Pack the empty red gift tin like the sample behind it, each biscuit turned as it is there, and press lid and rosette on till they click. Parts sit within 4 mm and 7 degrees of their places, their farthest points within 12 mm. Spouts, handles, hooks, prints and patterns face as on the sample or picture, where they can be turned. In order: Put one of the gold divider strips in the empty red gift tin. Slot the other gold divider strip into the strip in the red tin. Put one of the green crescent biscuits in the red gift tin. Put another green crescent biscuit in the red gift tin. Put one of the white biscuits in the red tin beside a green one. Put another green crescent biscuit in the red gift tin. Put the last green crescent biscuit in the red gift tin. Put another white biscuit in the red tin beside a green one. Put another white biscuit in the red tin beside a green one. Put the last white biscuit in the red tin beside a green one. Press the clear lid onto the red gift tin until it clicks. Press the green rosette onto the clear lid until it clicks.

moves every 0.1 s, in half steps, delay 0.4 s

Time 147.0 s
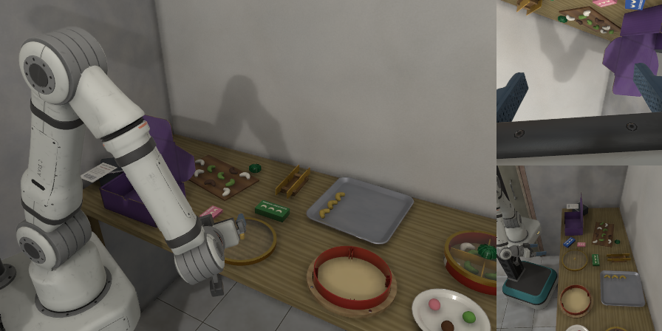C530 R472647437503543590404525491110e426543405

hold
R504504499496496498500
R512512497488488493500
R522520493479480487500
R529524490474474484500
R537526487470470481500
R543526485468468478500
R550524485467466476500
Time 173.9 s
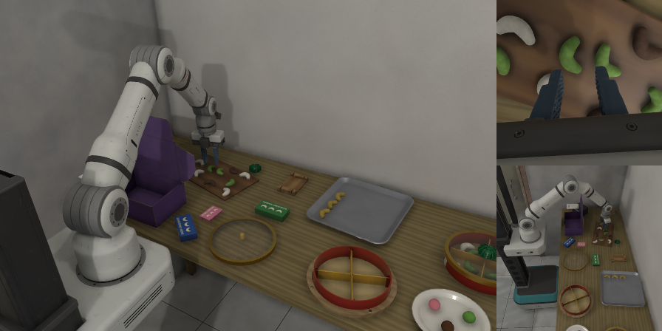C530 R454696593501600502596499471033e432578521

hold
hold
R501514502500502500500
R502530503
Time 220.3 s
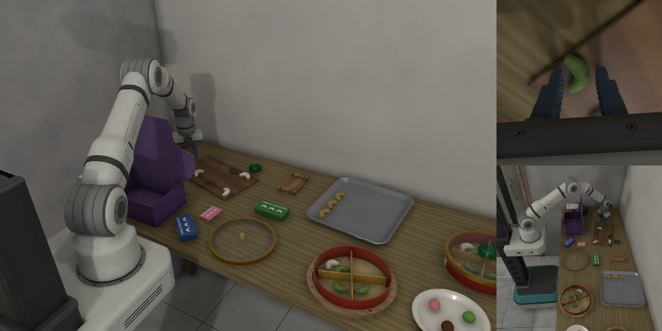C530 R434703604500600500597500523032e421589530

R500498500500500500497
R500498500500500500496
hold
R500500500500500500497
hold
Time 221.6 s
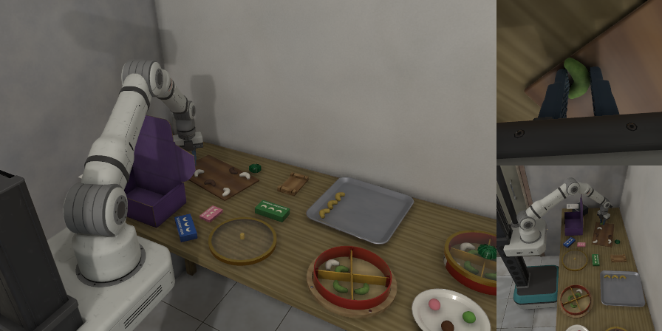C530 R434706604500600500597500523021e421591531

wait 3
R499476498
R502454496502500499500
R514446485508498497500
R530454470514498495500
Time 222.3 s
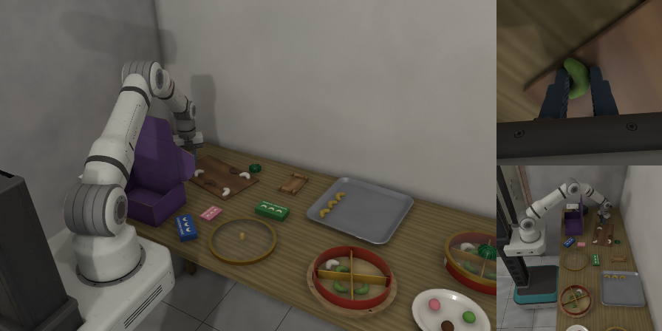C530 R434706604500600500597500523021e421591531

R552464448521496495500
R570470428524494493500
R582478415527494489500
R589482410524494486500
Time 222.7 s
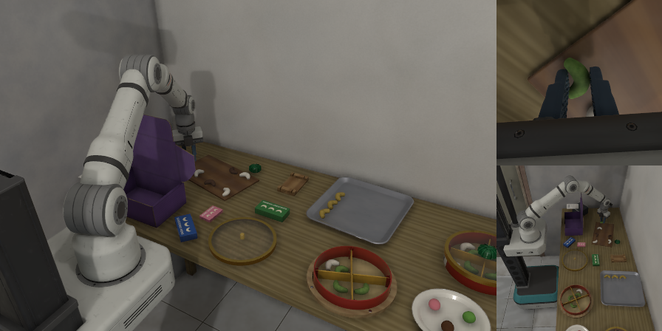C530 R436698602501600504597498524021e422581525

R589488408519494485500
R590492405511496485500
R589496403504496488500
R588496401498496489500
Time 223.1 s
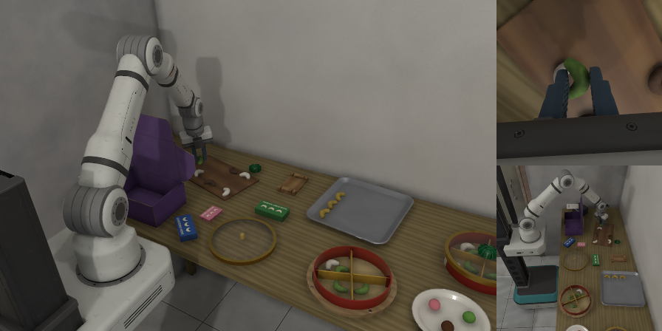C530 R450692587506597522596488526021e429566511

R588498401492496491500
R588498401490494492500
R588500399490494492500
R588500399490496492500
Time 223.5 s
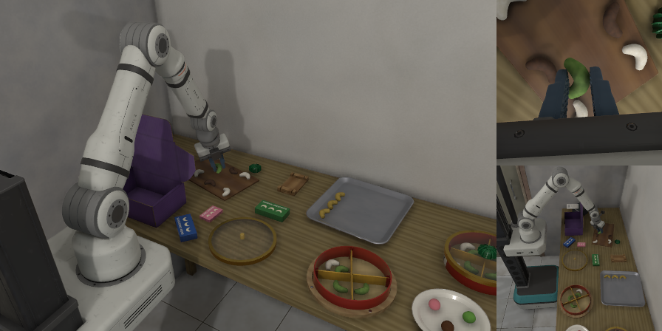C530 R466690570513595529593478528021e434560502

R588502399490496492500
R588502399489496495500
R588502399491496494500
R589500400490496492500
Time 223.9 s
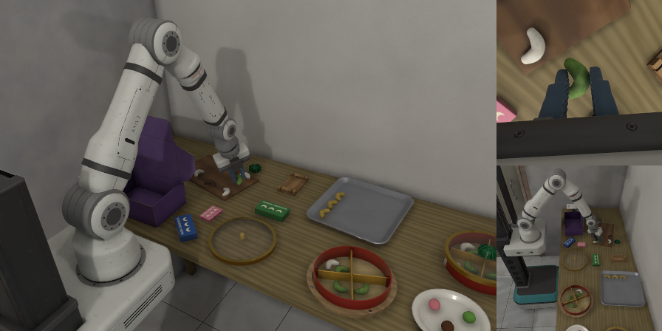C530 R484690549518595525591474533021e443557492

R589502400492494491500
R589502400492494491500
R588504399492496491500
R587504400492496491500
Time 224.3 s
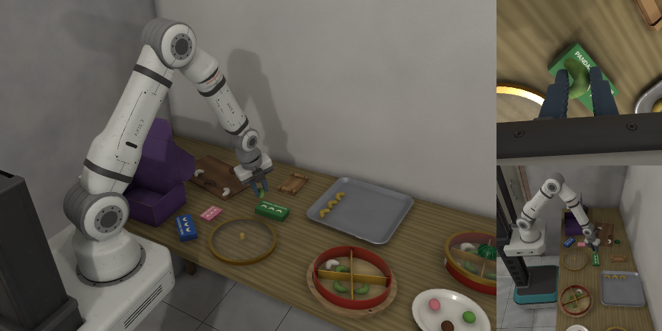C530 R505690525521596519588473539021e454556481

R587504400491496494500
R588504399489494498500
R587504400488494501500
R585506401487494506500
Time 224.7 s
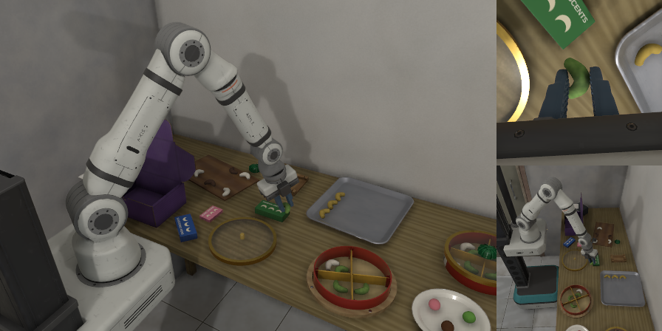C530 R521691507526595515585470543021e461557473

R582506400487496513500
R579508400487496521500
R577510404491494526500
R570510411494494526500
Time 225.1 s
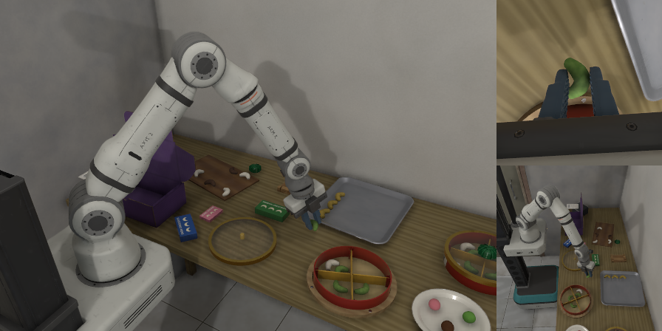C530 R541692484526596509583473549021e473562461

R555508428496494522500
R538506450497496517500
R519504475
R506502491
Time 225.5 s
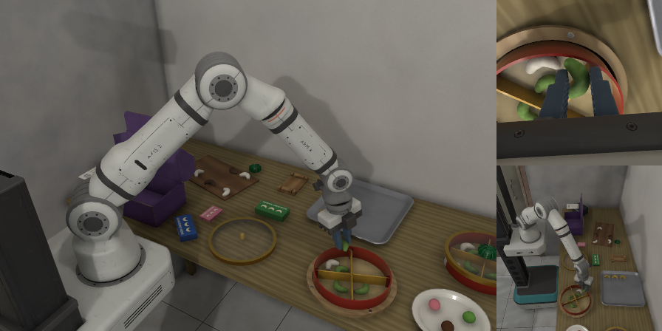C530 R557694464510599502584490554021e485574452

hold
hold
R499520498498494501500
R498538497498490501500
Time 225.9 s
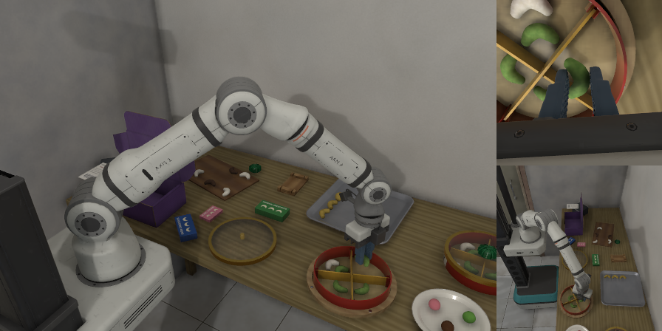C530 R564695454500600501583499556021e490580448

R498546497500492500500
R499540498
R497534499
R500524500500500500510
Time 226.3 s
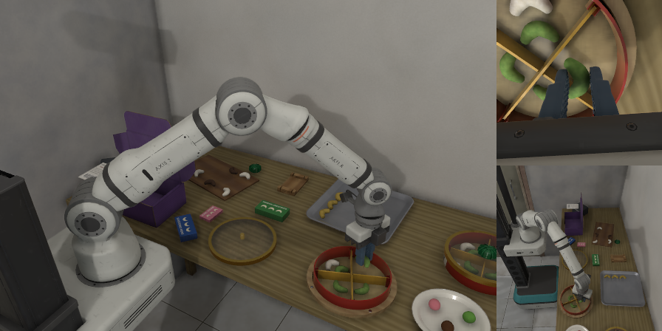C530 R564698454500600500581500558021e491582449

R500514500500500500507
hold
hold
R500494500
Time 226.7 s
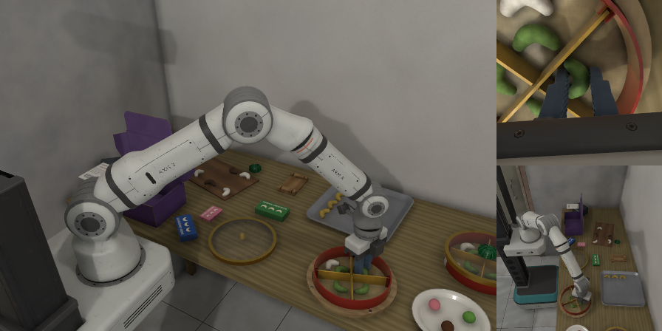C530 R564705454500600500580500560021e493585448

R500470500
R498444501
R497438507501502497500
R491448516501504494500
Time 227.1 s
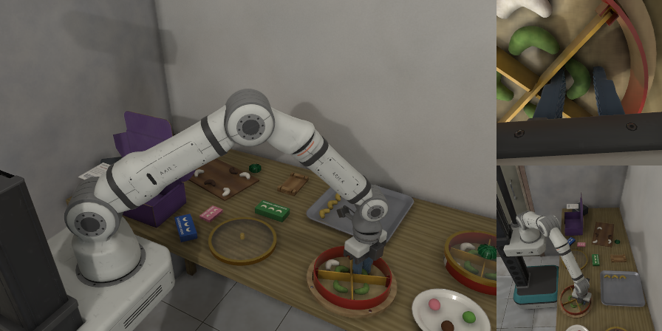C530 R564707454500600500580500560028e494586449

R481462540503512483500
R468470563505518475500
R454476589510524469500
R447484604515528468524
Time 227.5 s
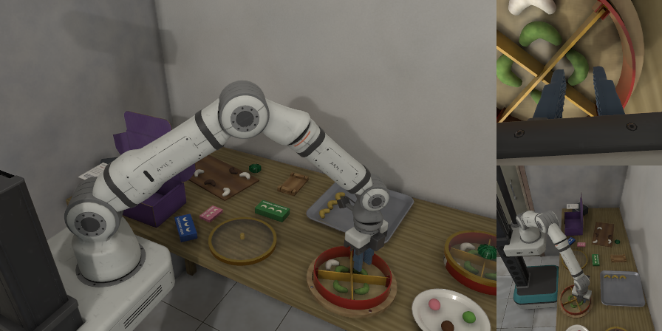C530 R563697455502600500581498559028e489579449

R442490610519530475500
R437494610520530484500
R436498612520530494500
R433500611520528501500
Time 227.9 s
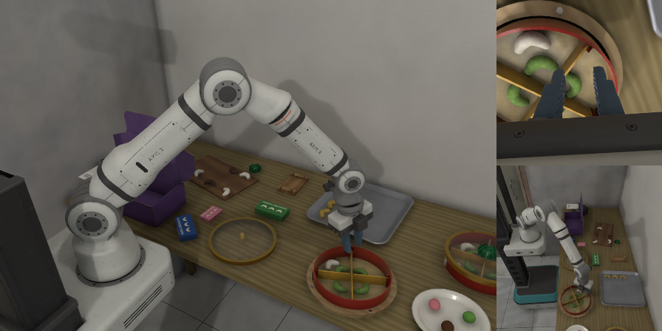C530 R557691466517598503585483550028e481569454

R433500611519528506500
R433502611518528509500
R431504612518528509500
R431506612520528511500
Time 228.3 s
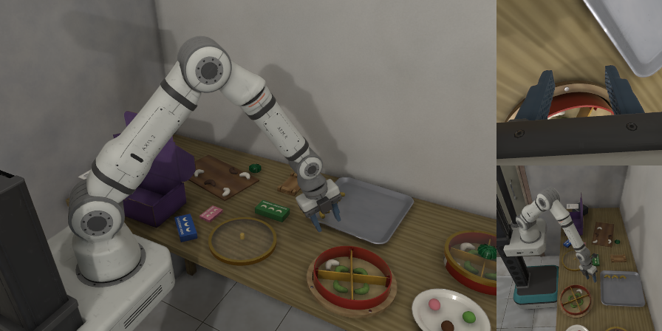C530 R543690492532594511591466524052e469561467

R430506611518528512500
R431506612516528513500
R431506612516528513500
R431506612516528513500
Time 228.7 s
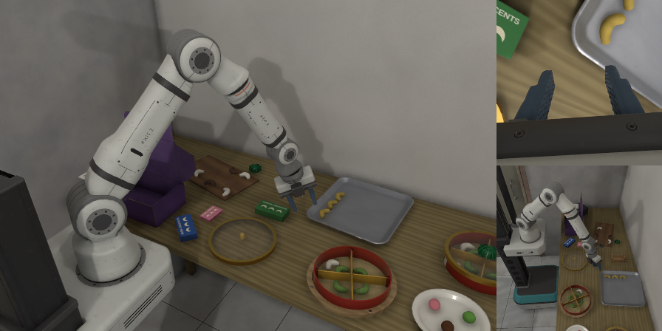C530 R529690516530594517595469501052e463560478

R432506609513528515500
R429508609506528520500
R428510607498528526500
R428510604490528528500
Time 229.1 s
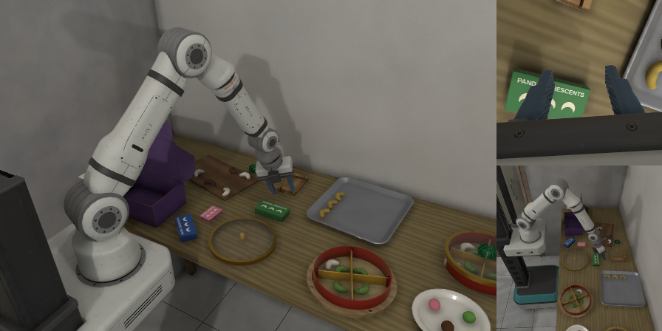C530 R515692539526594522595479478052e457562489

R429512599483528528500
R433512589478528527500
R446512570479522522500
R463510549483516514500
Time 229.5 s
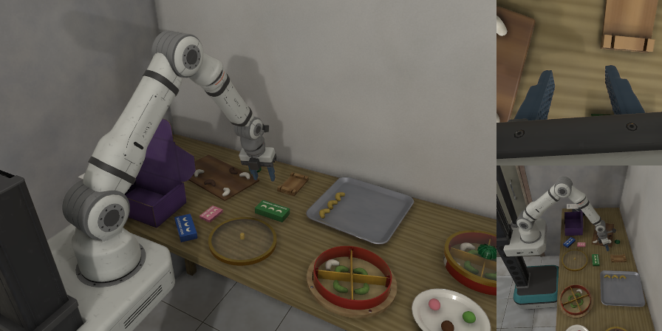C530 R500694561516597520591493458052e451569502

R480504524490508507500
R493500507
hold
hold
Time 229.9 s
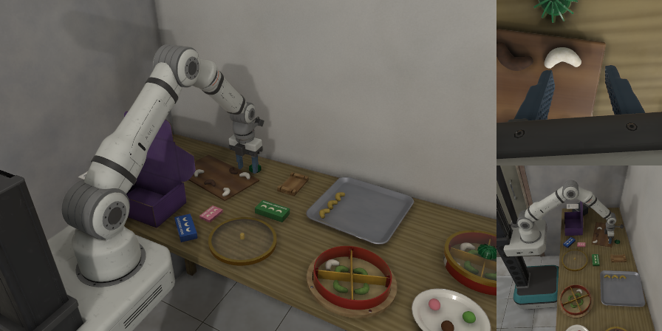C530 R489696577503600505583500444052e449578513

hold
hold
R502514499500498500500
R503530498500494500500
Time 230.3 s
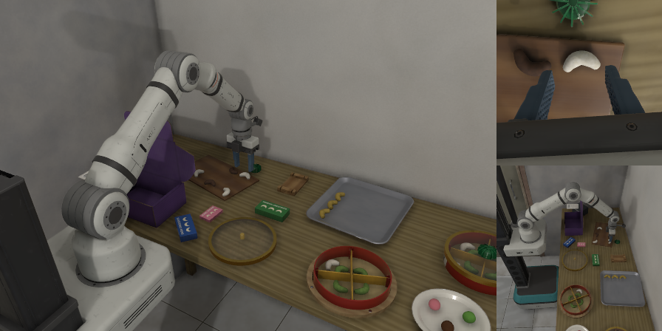C530 R486697580500600500581500441052e449582516

R503534498
R501528497
R499522498
R500522500
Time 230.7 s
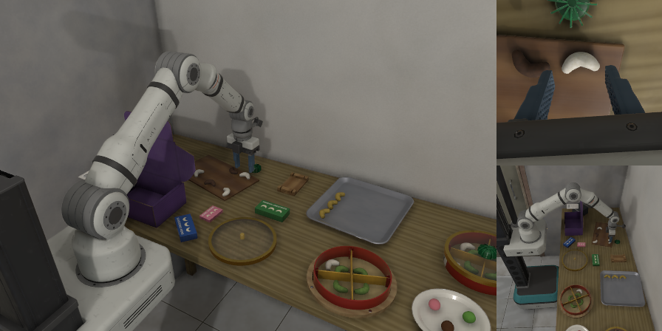C530 R487700580500600500582500443052e449584516

R500514500
hold
hold
R500500500500500500497
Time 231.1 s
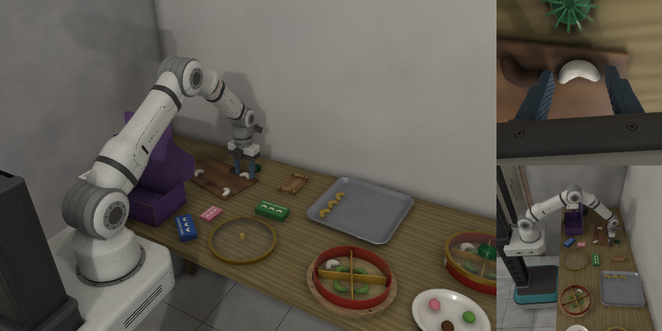C530 R487704580500600500582500443052e450586517

R500500500500500500496
hold
R500498500500500500497
hold
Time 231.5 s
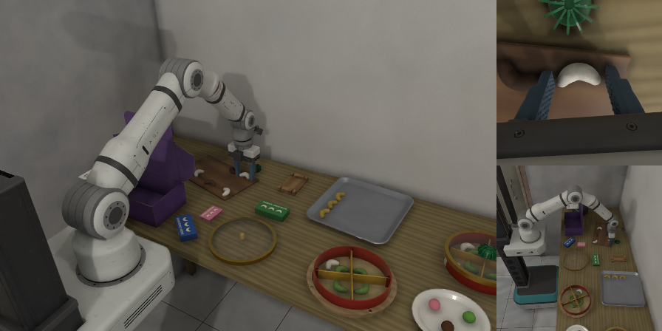C530 R487706580500600500582500443052e450587518

hold
hold
hold
R500478500
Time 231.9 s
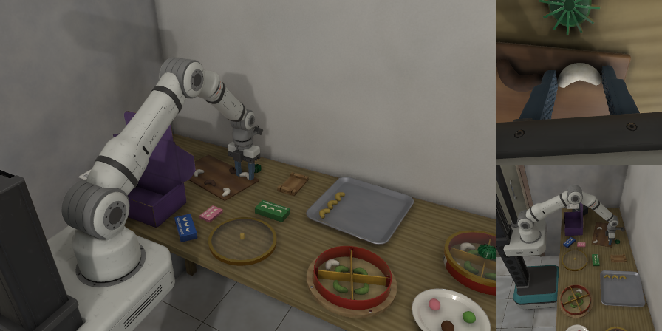C530 R487706580500600500582500443046e450587518

R501456497502500499500
R510446486508500497500
R521454471514502493500
R543464449521506485500
R558470429525508480500
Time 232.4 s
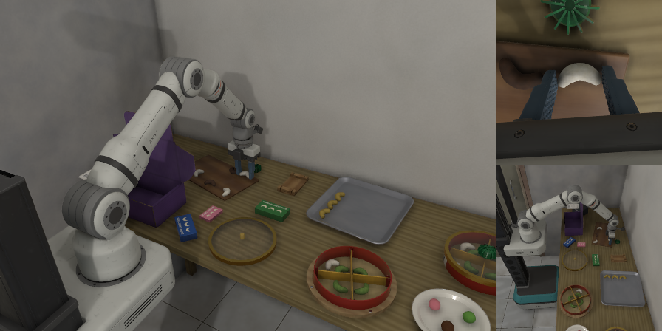C530 R487703580500600500582500443046e450586518

R568476412524510479500
R574482406523510480500
R573490402515510483500
R574492399507510486500
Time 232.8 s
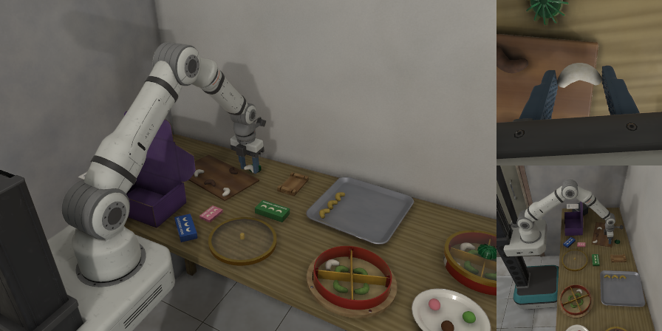C530 R495693570510599514580501441046e450572506

R573496397500510490500
R572496396497510495500
R570500394495510496500
R569500395495510496500
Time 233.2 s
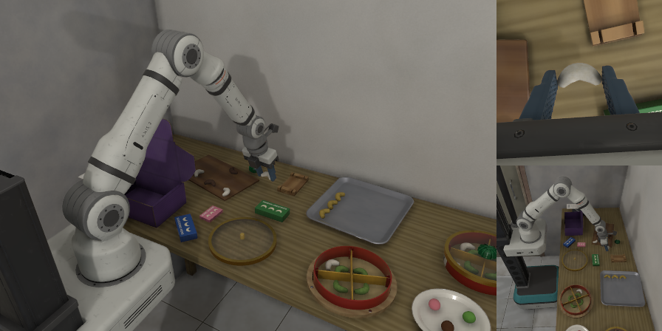C530 R510691550523594524576498435046e455564493

R570500397495510496500
R572500396495510496500
R570502394495510496500
R570504394493510497500
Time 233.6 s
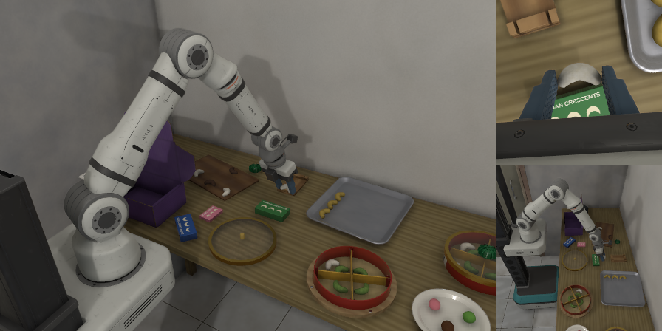C530 R524690528528594521571494430046e461562482

R569504395493510497500
R570504397494510499500
R569506395494510502500
R568506393493510507500
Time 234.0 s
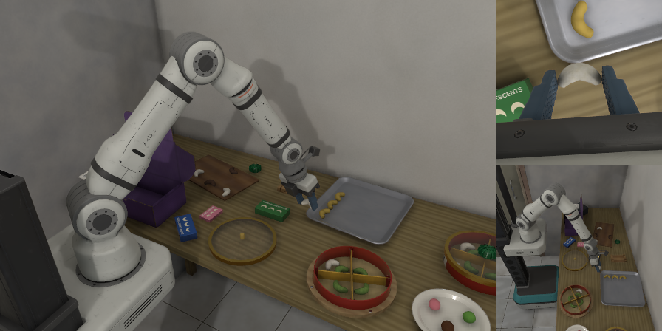C530 R539691507531594515566490425046e469563472

R564508396490510517500
R563508397490510524500
R558510400491508530500
R551510407494508533500
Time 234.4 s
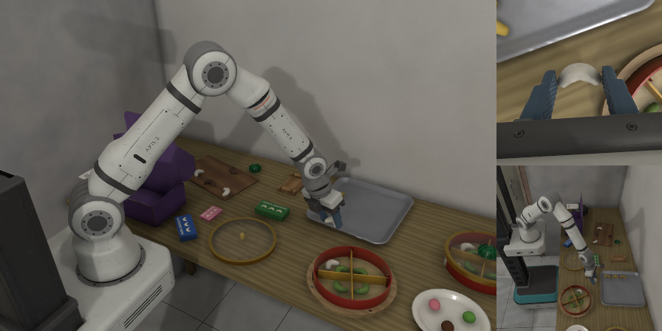C530 R551692487531595510561488422046e474565465

R540510427495506528500
R528508449495504521500
R514504474498502511500
hold
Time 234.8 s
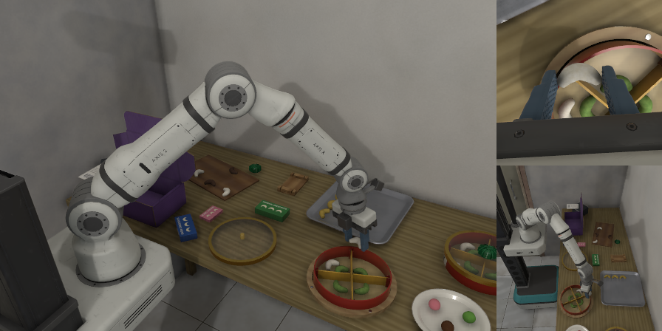C530 R565694464510599502557496418046e487577453

hold
hold
hold
hold
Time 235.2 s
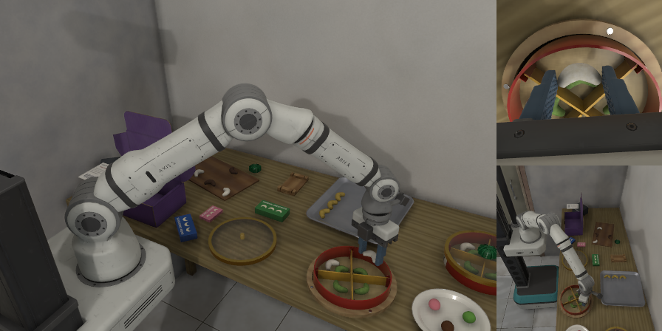C530 R569695457500600500556500417046e492584450

R501520502
R504540502
R503548501
R503540501
R500530500
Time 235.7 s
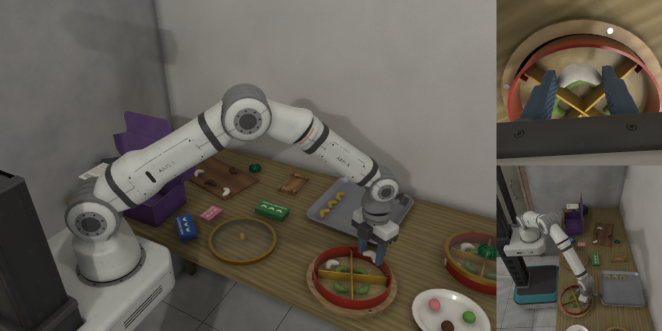C530 R569695457500600500556500417046e492585450

R500524500500500500508
R500512500
hold
R500500500
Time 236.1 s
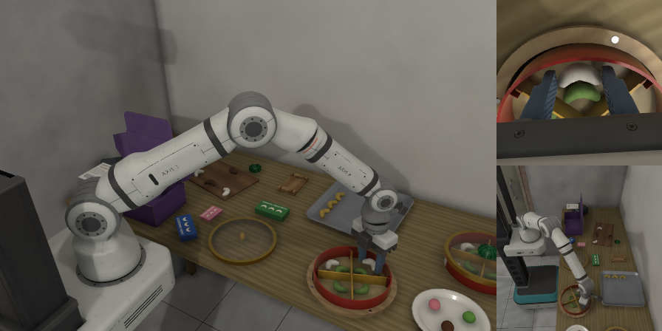C530 R569704457500600500556500417046e495589450

R500496500
R500472500
R498446501
R495440503501502497500
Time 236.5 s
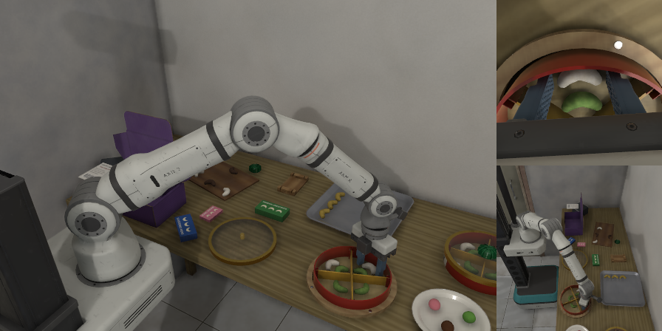C530 R570707457500600500556500417054e496591450

R490450510499504496500
R476462529502508489500
R459468550504514481500
R439476571508520476500
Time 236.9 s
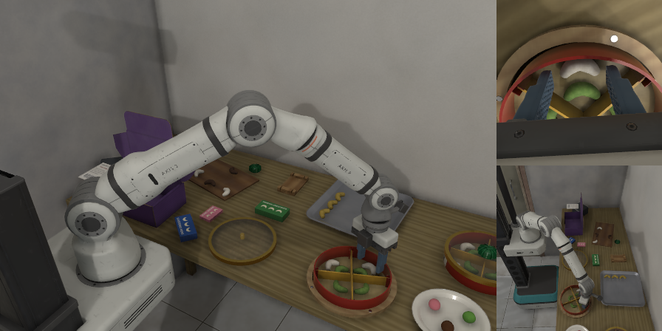C530 R569698457501600500555500417054e493586450

R428482583511522473500
R423488589515524475500
R419492591517524479504
R418496592517522486500
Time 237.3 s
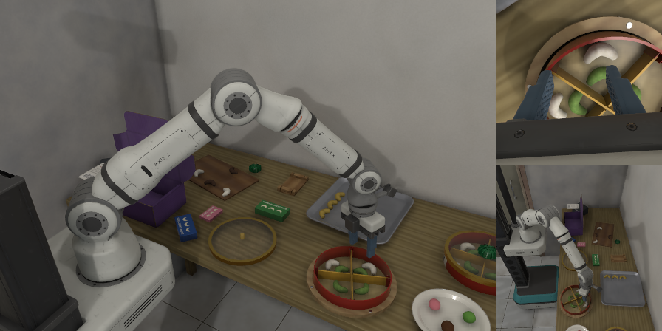C530 R561692467513599502547496412054e484573454

R416498594517522493500
R415498592516522502500
R412500591514522507500
R412502591515522511500
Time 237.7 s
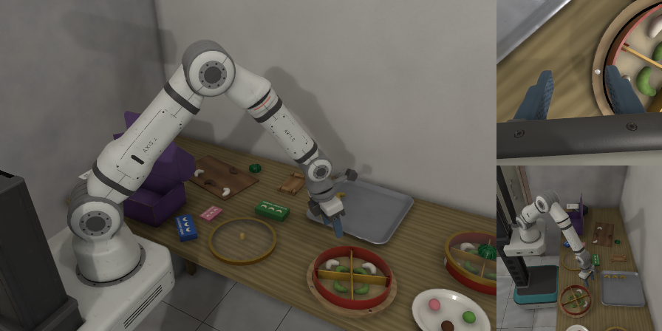C530 R547690483529595508533498406054e474563461

R412504591513522513500
R412502591512522514500
R411502592512522514500
R411504592512522514500
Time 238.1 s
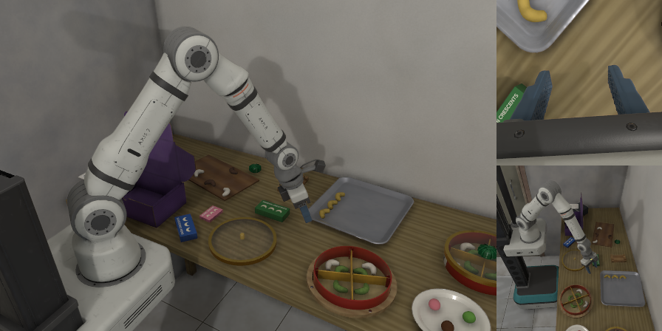C530 R529690503530594514518509402058e464558469

R412504591511522512500
R411504590511522512500
R409506591511522512500
R411506592512522511500
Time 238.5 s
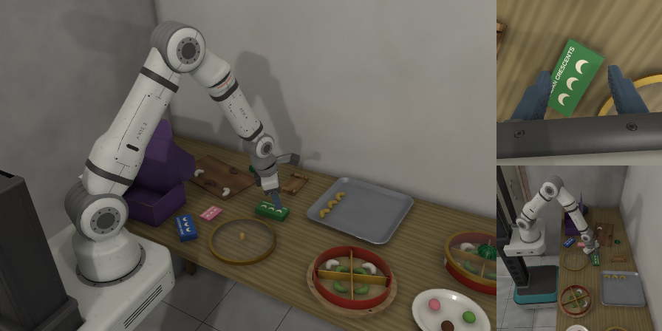C530 R508690524523596518498519402058e455556481

R413506593512522511500
R412504591511522512500
R412506591507522514500
R411506590502522518500
